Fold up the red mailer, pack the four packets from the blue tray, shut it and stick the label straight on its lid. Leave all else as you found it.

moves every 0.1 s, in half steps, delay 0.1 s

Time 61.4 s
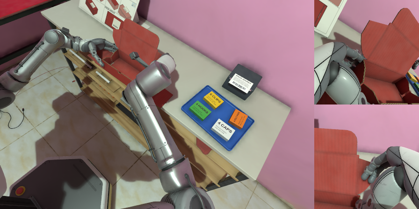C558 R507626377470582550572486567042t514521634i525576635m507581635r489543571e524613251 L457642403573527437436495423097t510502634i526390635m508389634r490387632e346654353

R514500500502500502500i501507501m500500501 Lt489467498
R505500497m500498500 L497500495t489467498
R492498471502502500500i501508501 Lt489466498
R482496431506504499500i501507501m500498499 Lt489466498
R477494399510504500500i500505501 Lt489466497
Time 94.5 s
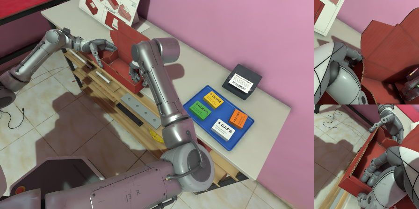C558 R493643370509599493424511564015t516536631i524568633m507567632r489544565e523602274 L457642403572527436435495424103t509510633i525390635m506391635r489390631e347654353

R499510496493500491500t499517495i499492498m499493499r500501497 Lt496479503
R501510496495500493500t499519494i499492498m500493499r500501498 Lt496480503
R501510496t499520493i499491498m500491498r500501498 Lt496480503
R501510494t499521493 Lt496480503r500506502
R503510494t499522492i499491497m500491497 Lt496480503
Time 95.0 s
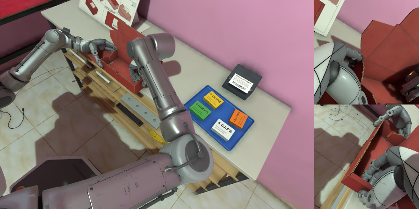C558 R493644370515598487425520563009t517538632i524563633m506563632r489546561e522599278 L457642403572527436435495425103t509510633i525390635m506391635r489390631e347654353

R503510494t499522492i499490497m500490497 Lt496480503
R505508493505500507500t498522492 Lt496480503r500505501
R507506491513500518500t498522492 Lt496480503
R508506489522500528500t497521491 Lt496480503
R508504487527500533500t497520492i498489496 Lt496480503
